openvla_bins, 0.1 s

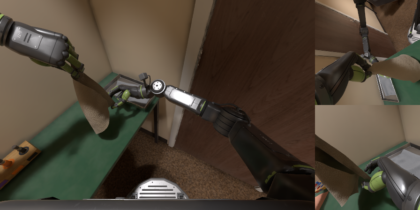R -205 -9 560, -73 67 -8, -62 -62 47, 31, tips 15 24 124, 23 70 125, 6 70 125, -10 40 66, -21 39 60. L -241 -98 371, 10 19 98, -98 -18 13, 0, tips 15 -41 124, 25 -50 126, 6 -51 125, -10 -43 56, -22 -42 51. Base. Head 0 52. Camera 553, 0 -62 -79

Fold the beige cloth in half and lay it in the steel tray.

129 128 127 128 128 128 60 128 129 128 128 128 128 128 128 128 128 128 128 128 128 128 128 128 128 128 128 128 0 128 128 128 128 128 128 128 128 128 128 128 128 128 128 128 128 128 128 128 128
